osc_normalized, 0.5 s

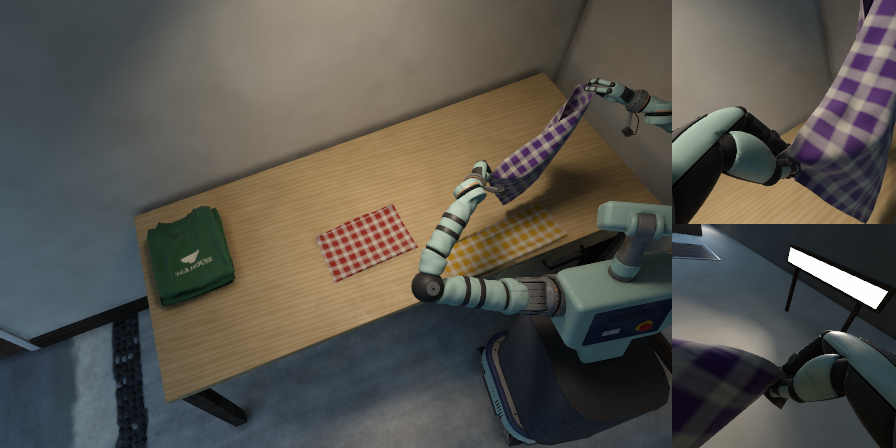R 574 -51 1343, 77 57 -29, -7 53 84, 0, tips 12 36 105, 18 41 105, 2 42 107. L 482 235 1131, 17 -55 -81, -95 12 -28, 0, tips 12 -36 104, 18 -40 105, 4 -35 104. Base. Camera -332 757 2394, 51 -1 -86, -18 -98 -9

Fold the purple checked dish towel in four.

[-0.004, -0.187, -0.203, 0.007, 0.432, -0.213, 1.00, 0.000, 0.000, 0.000, 0.000, 0.000, 0.000, 0.000, 0.000, 0.000, 0.048, 0.057, 0.180, 0.246, -0.165, 0.029, 1.00, 0.000, 0.000, 0.000, 0.000, 0.000, 0.000, 0.000, 0.000, 0.000, 0.000, 0.000, 0.000]
